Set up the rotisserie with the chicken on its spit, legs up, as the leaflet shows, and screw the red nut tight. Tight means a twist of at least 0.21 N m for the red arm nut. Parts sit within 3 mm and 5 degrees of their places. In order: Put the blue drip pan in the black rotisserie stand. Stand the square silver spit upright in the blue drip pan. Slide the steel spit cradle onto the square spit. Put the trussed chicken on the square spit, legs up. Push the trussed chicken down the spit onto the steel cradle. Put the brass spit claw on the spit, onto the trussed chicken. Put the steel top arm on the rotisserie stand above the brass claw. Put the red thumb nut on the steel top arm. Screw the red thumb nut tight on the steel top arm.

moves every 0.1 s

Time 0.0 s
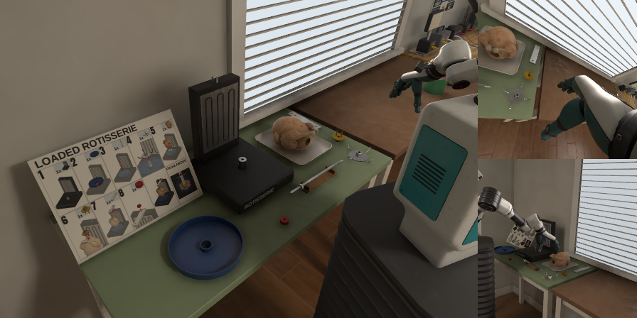C537 R642635517500600500464500593096t515488623i521606624m504606625r487607622l472604602e705552443

R499499499
B500500502
B499499506
B497497512
B496495518
R500498499 B495493525
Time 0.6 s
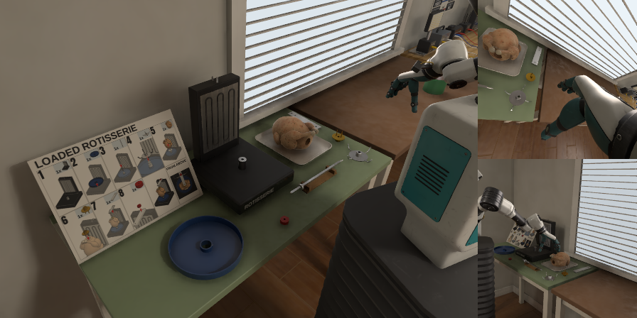C537 R639635518500600500461500592096t515488623i521606624m504606625r487607622l472604602e705553446

B494492531
B492490537
B491489543
B490488549
B489486554
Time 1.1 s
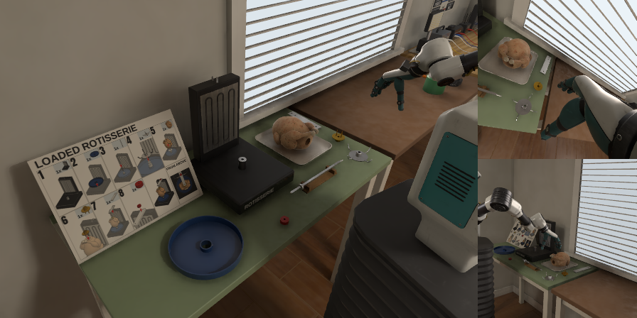C537 R626635520500600500449500586096t515488623i521606624m504606625r487607622l472604602e700553458

B488485559
B487483563
B486482568
B486481573
B486480576
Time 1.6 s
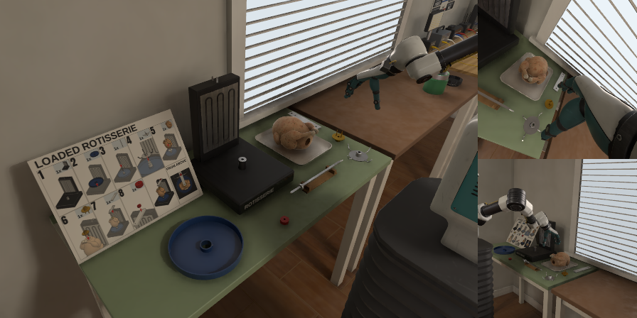C537 R604635519500600500431500572096t515488623i521606624m504606625r487607622l472604602e690553475

B485479580
B484478583
B483478585
B483477588
B483477589
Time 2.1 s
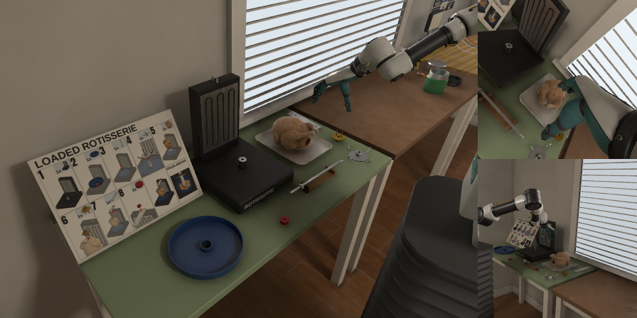C537 R575635510500600500413500548096t515488623i521606624m504606625r487607622l472604602e671552494

B483476589
B482476591
B482476592
B482476591
B482476591
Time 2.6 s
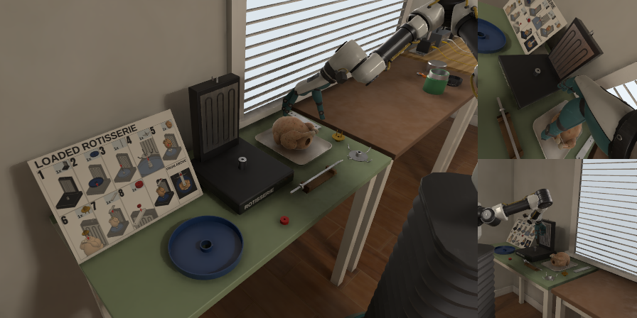C537 R550635492500600500402500518096t515488623i521606624m504606625r487607622l472604602e645552506

B483476589
B483477588
B483477587
B484478583
B485478580
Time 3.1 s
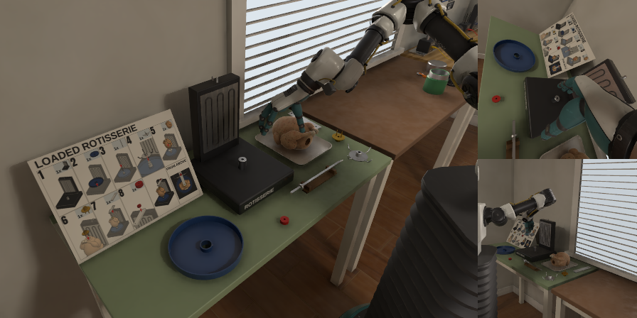C537 R531635467500600500401500487096t515488623i521606624m504606625r487607622l472604602e618552510

B485480577
B485480575
B486482570
B487483566
B488484562
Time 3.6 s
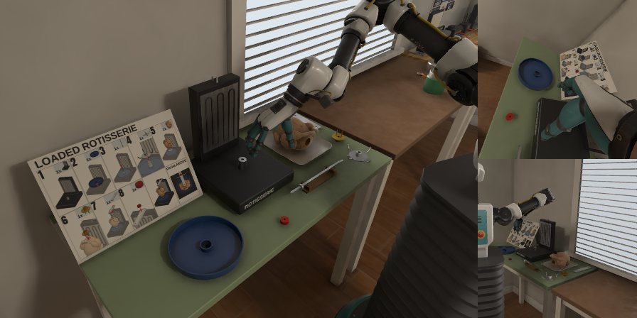C537 R523635443500600500407500462096t515488623i521606624m504606625r487607622l472604602e595552507

B489485557
B490487552
B491489546
B492490539
B493491533
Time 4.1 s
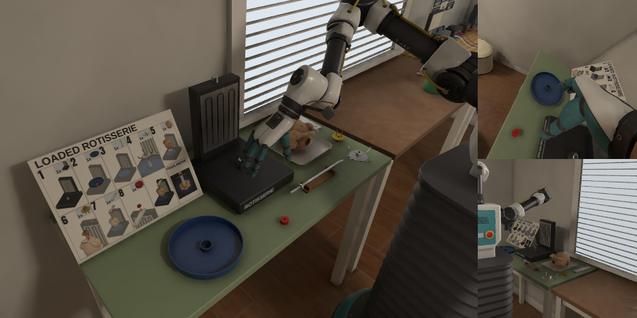C537 R520635425500600500416500446096t515488623i521606624m504606625r487607622l472604602e580552501

B494493528
B495495522
B496496515
B498497509
hold
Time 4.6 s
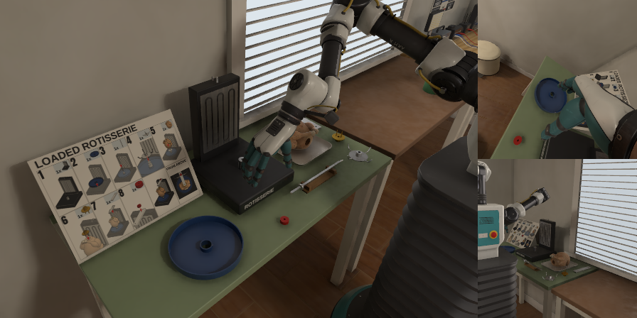C537 R520635418500600500420500440096t515488623i521606624m504606625r487607622l472604602e575552499

hold
hold
hold
hold
hold
Ri501500500r500495501
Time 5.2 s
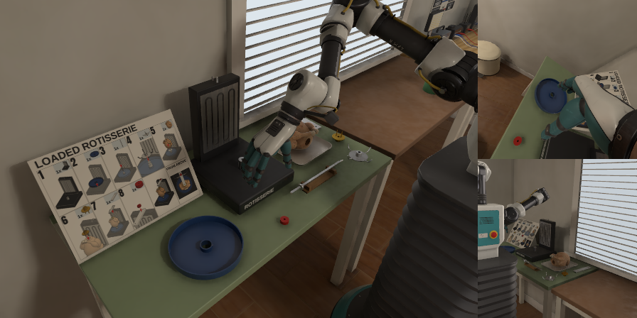C537 R520635418500600500420500440096t515488623i521606624m504606625r487607622l472604602e574553499

Rm501500500r500472499l501485506
Ri502500500m502500500r501440477l505454502
Rr502441452l507436478
Rr504465447l506452454
Rr502491466l504479458
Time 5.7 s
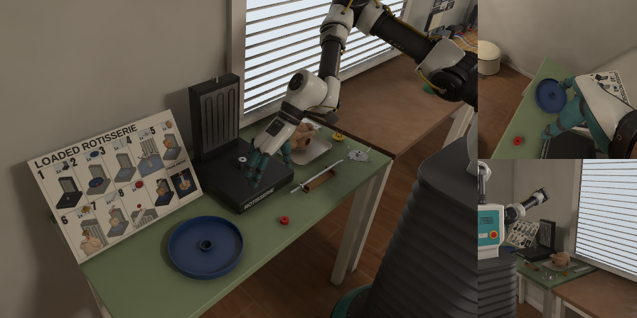C537 R520635418500600500420500440096t515488623i523606624m506606625r490540579l478540584e574553499

Rl501499476
Rl501500496
Rr500500499l501500498
R499497500500500501500l501500498
R496495501500500502500l500500498
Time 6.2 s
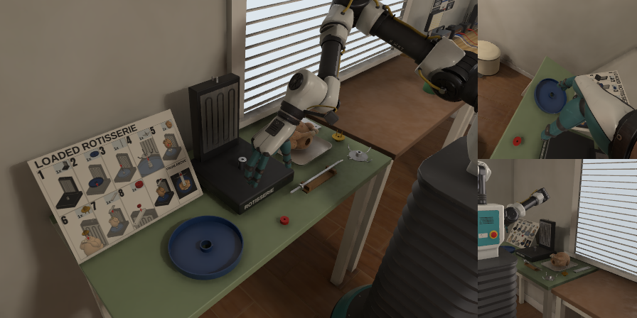C537 R519634418500600500420500440096t515488623i523606624m506606625r490540566l479538561e574553499

R492491504500501503500l500501499
R487488506499502505500l500501499
R483485509499502507500
R480482512499503508500
R477480515499503509500
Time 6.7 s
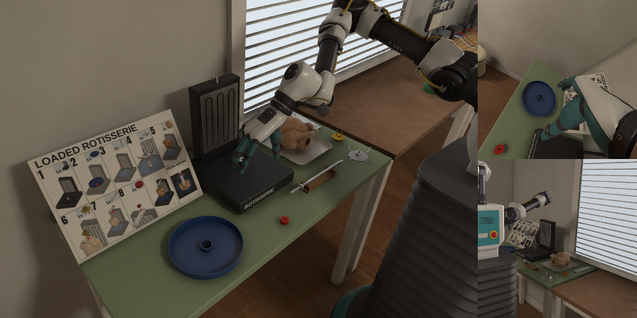C537 R511628423489599499418490444096t515488623i523606624m506606625r490540566l479539559e576557504

R474477518499504510500
R472476521499505511500
R470475524499507512500
R470476527500507512500
R471477530500508511500
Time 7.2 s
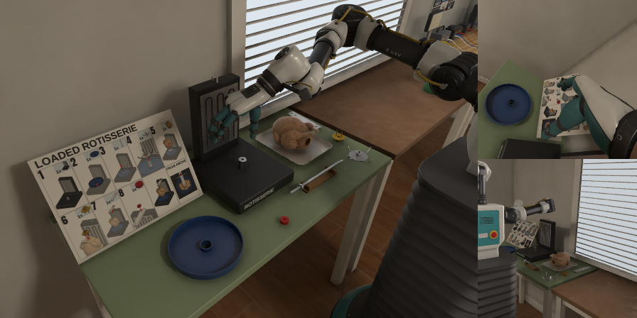C537 R495616436470596499416474452096t515488623i523606624m506606625r490540566l479539559e579570511

R472478533500509510500
R474482534500510509500
R475485535500511508500
R477490533500511507500e498549495
R479495531500511505500e497551489
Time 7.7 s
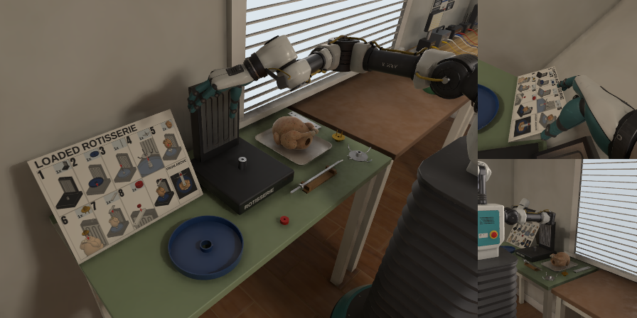C537 R481609453458591505413462468096t515488623i523606624m506606625r490540566l479539559e580592513

R482501526501510502500
R485506520501509500500
R487509514500509499500
R488512508500509497500
R489513502498509495500
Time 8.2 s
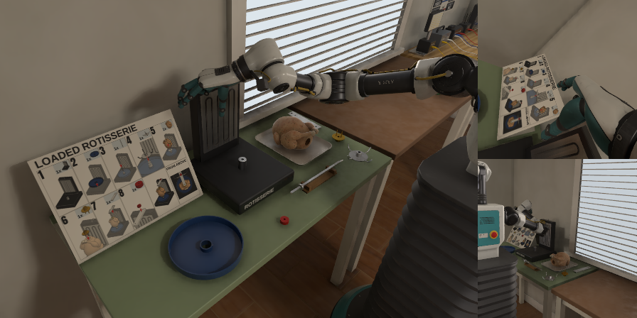C537 R474614462462592511408464482096t515488623i523606624m506606625r490540566l479539559e576615501

R489513496496510494500
R489511491495510494500
R491510483494509493500
R494508475495508492500
R496504468495507492500
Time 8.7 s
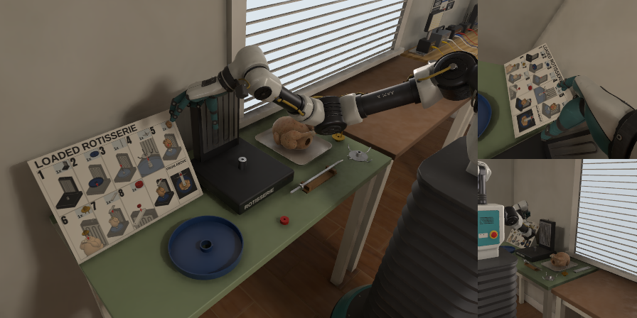C537 R469620454476597506403476499096t515488623i523606624m506606625r490540566l479539559e567625475

R498498465495507492500
R500492464495507492500
R503488464496507493500
R505485463497506494500
R507482462498504494500
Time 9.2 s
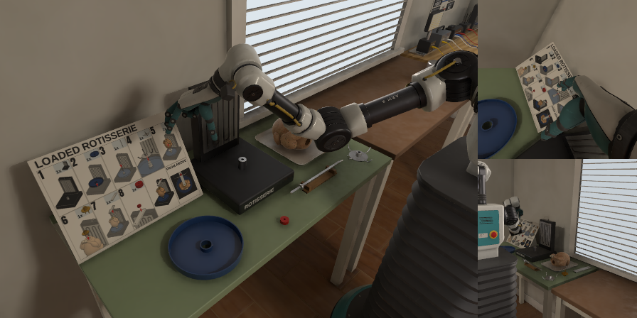C537 R470616435489599501401489512096t515488623i523606624m506606625r490540566l479539559e561621449

R509480463498503494500
R510480465499502495500
R510480468500502496500
R511481472500501496500
R511481475500501497500
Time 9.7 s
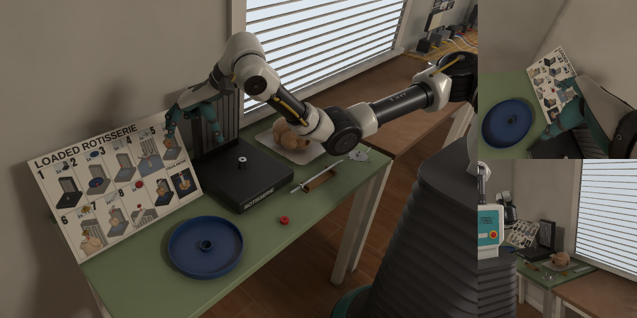C537 R474607419497600500401498515096t515488623i523606624m506606625r490540566l479539559e560611431

R510484480500501497500
R508486484
R506489489500500499500
R504493494
R503496497
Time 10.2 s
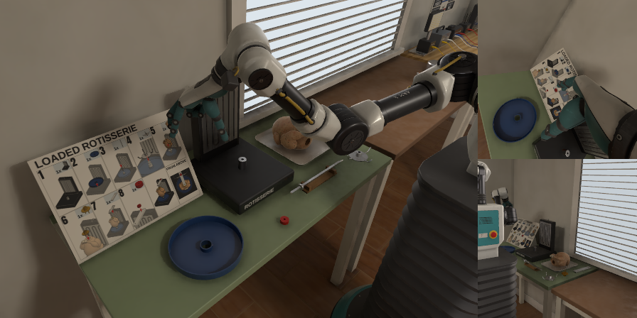C537 R477603413500600500401500516096t515488623i523606624m506606625r490540566l479539559e560605424

hold
hold
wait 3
R503497500
R504496500
hold
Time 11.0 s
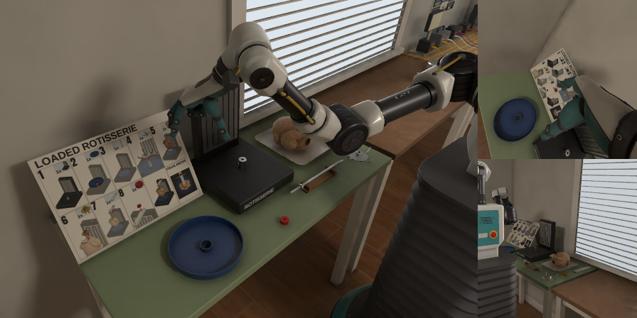C537 R478602413500600500401500516096t515488623i523606624m506606625r490540566l479539559e561605424

hold
hold
R500509499t500511501i501485501m500488500
R499521498501500499500
R498536498t500513501i500487500m500488500
R497545498t500512500i500491500m500488500
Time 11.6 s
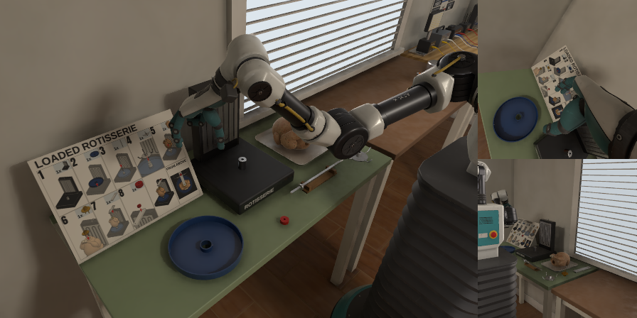C537 R477610412501600501401501516078t515499624i524591625m506595625r490540566l479539559e562610425

R497552498500501500500t500506500i500495500m500490500
R498553498t500505500i500495500m500495500
R500554498501500500500t500503500i500499500
R501554499t500512500i499495500m500496499r500501498l500500499
R502554500t500503500i500498500m500498500r500500499l501500500
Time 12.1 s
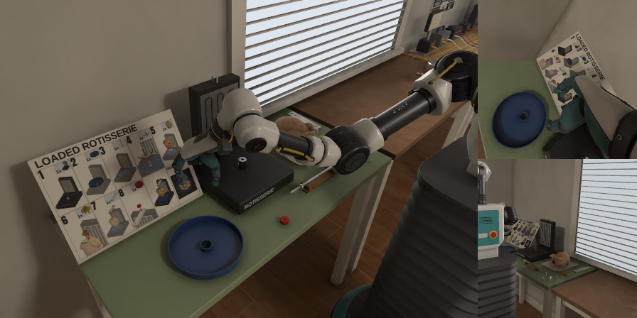C537 R475638412501600502401501516061t515509624i524584625m506586625r490540566l479539559e567625429

R503554501t500510500i500495500m500493500r500500498l500500499
R504554501499500501500t500496500i500502500m501501501r500500501l500500501
R505553501
R506550502m500503500
R506545502
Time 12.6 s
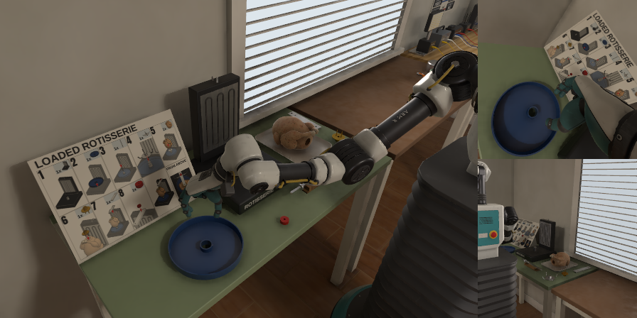C537 R476666412501600501401501516059t515510625i523584625m507584626r490540566l478539560e574637433

R505535502499500501500
R505524501
R503510501
R503503500
hold
